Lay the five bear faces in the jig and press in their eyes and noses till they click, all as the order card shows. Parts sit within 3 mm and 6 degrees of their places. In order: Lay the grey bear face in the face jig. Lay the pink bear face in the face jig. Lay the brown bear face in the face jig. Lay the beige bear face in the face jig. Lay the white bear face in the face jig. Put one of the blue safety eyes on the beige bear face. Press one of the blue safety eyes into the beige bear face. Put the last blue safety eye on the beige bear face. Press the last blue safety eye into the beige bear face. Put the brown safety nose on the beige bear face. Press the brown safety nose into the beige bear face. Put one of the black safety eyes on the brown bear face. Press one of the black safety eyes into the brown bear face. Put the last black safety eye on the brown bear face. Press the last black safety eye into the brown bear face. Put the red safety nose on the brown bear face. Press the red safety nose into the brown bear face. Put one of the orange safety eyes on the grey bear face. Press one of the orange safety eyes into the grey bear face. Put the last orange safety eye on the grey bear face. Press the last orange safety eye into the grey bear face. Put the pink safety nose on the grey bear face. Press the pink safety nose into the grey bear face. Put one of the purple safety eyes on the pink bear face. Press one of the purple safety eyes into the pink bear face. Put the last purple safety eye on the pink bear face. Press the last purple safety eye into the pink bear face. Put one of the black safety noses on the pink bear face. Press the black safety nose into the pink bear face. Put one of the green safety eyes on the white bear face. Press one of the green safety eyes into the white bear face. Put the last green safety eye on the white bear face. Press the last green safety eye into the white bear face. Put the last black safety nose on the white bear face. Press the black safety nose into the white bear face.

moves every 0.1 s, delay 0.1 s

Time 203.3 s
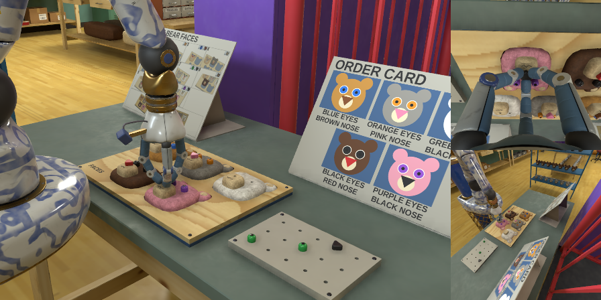C523 R470605465500600500474500596010t500487646i511506646m489507646e434474439

Rt500500499i500501500m500501500
Rt500499500i501500500m499501500
Rt500498500i501501500m499501500
Rt500498500i502501500m498501500
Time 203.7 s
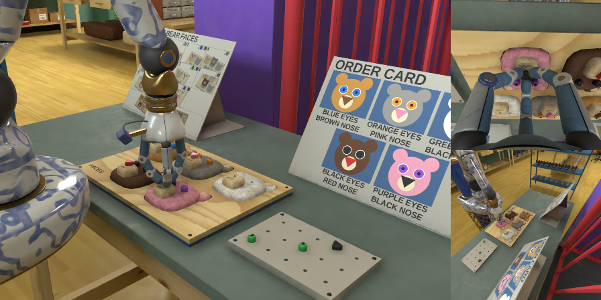C523 R470605465500600500474500596013t500486646i513507646m487508646e434474439

hold
Rt500498500
Rm499500500
R500496500m499500500
R499491500t500499500i501500500
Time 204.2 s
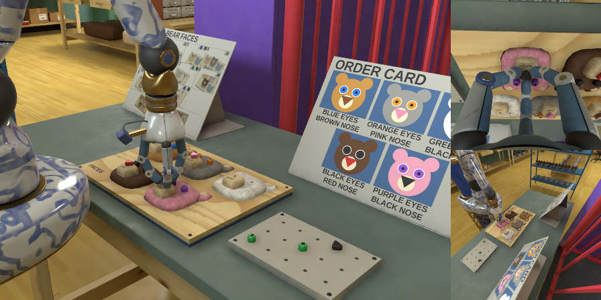C523 R470604465500600500474500596018t500483646i514508646m486509646e433474439

R499492500
hold
R501499500
hold
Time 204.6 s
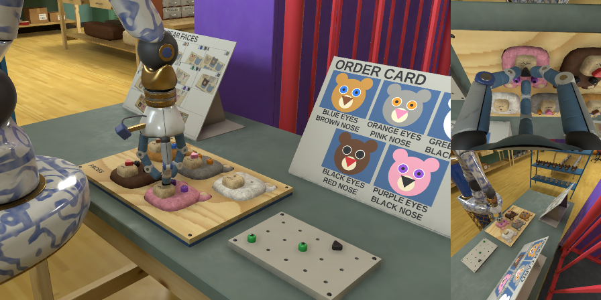C523 R470602465500600500474500596019t500483646i515508646m485509647e432473439

Ri499500500m501499500
Rt500504500i496498500m504498500
R500501500
Rt500504500i496498500m504497500
R500502500t500504500i496498500m504497500
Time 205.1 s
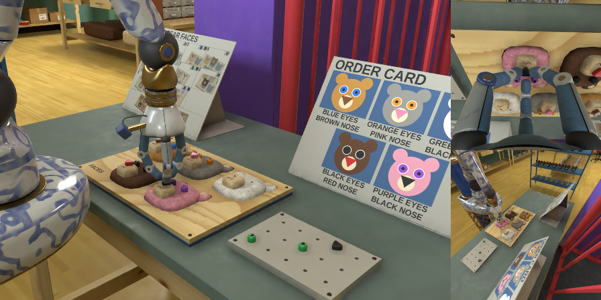C523 R470602465500600500474500596013t500485646i513507646m488507647e432473439

R500503500t500504500i496498500m504497500
R500504500t500504500i496498500m505498500
R500506500t500504500i499500500m505498500
R500510500t500505500m505497500
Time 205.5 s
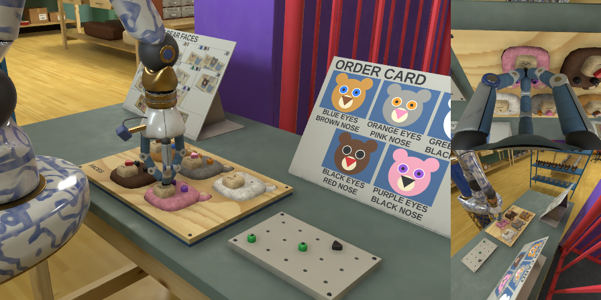C523 R470603465500600500474500596005t500490647i509505647m491505647e432473439

R500511499t500505500
R499510499t500503498i495498497m505497497
Rt500506496i490494495m509494494
Rt500507496i489494495m511493494
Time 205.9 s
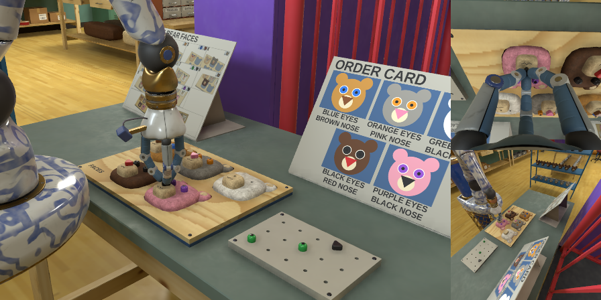C523 R471603465501600501474500596004t500492647i510506647m493505647e433473439

Rt500508496i488493494m512493494
Rt500508497i487493494m513493494
R499508499m513493493
R499502499t500504498i491496496m508495495
R500495499t500496499i500501498m499500498
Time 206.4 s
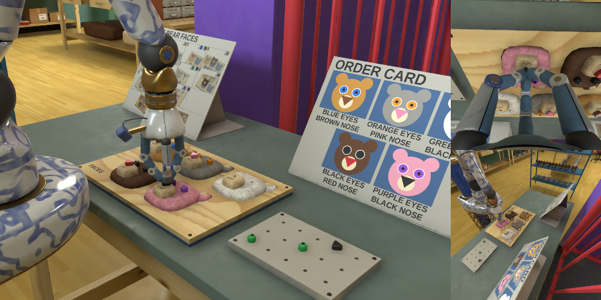C523 R470603465501600501474500596001t500493646i509505646m492504647e433473439

R502490497500501500500t500490500i506504500m493504500
R505488495500504500500i507505501m492505501
R513493489500513500500
R521498482500522500500
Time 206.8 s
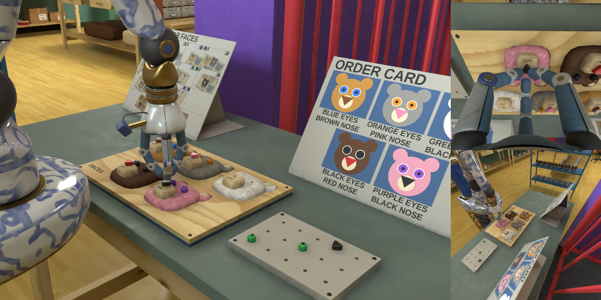C523 R471600464500600500476500597013t500485646i512507646m488507646e430472438

R528502475500529500500
R533504471500535500500
R536506469500539500500
R537507468499540500500
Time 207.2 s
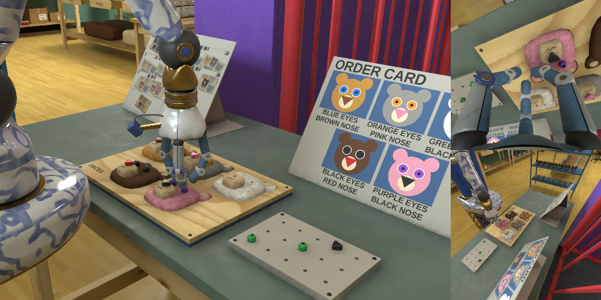C523 R483600455500600501517499599019t500483646i515509647m485509647e435474436

R537507467499541499500
R537506468500542499500
R534506470500540499500
R531506472499538499500
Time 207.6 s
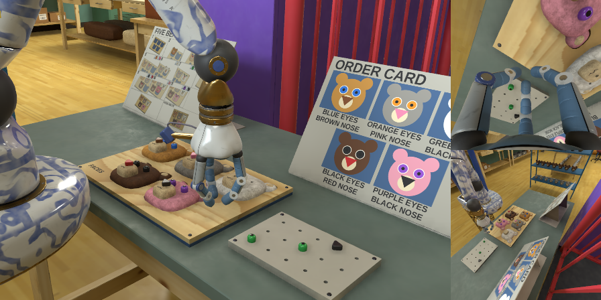C523 R499603441499600501571500571019t500483646i515509647m485509647e446479435

R526505477499535499500
R520503483500530499500
R513502489500522499500
R508501493500514499500
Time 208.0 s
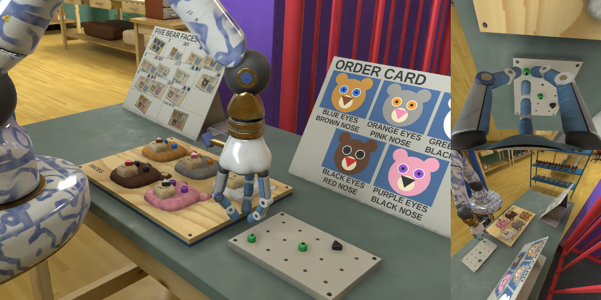C523 R512606431500600500598500522019t500483646i515509647m485509647e455485435

R504501496500507500500
hold
hold
hold
